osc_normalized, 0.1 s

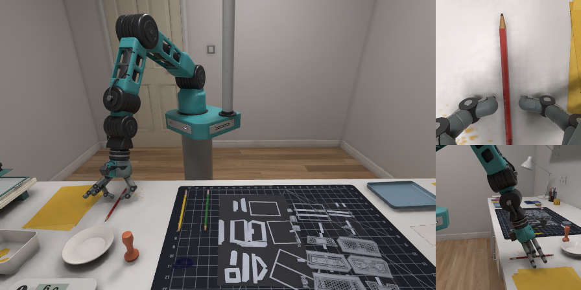R 539 255 14, 31 19 -93, 70 -70 9, 19, tips 0 -17 108, 19 86 109, 0 16 109, -19 82 112. Camera 704 866 441, -65 -64 -41, -70 71 -1

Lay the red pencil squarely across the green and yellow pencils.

[-0.002, 0.003, -0.020, 0.010, -0.001, 0.007, 0.65, 0.000, 0.000, 0.000, 0.000, 0.000, 0.000, 0.000, 0.000, 0.000, 0.000, 0.000, 0.000]
